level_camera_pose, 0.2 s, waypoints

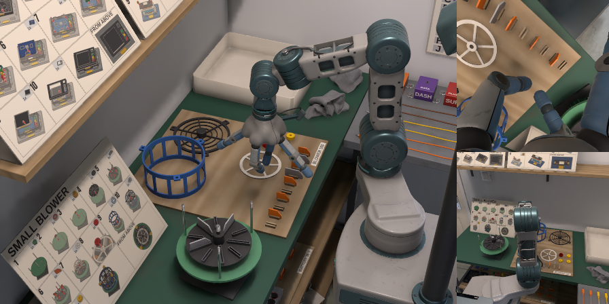R 65 1213 1397, 0 100 0, -47 -1 -88, 12, tips 0 -16 157, 124 0 138, 0 16 158, -124 0 138. Base. Camera 2218, -1 64 77, 100 2 0
R516803599500600500453499412012t500500500i500500500m500500500r500500500 B500500500

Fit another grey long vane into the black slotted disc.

R526808611500600500462499408012m500501500
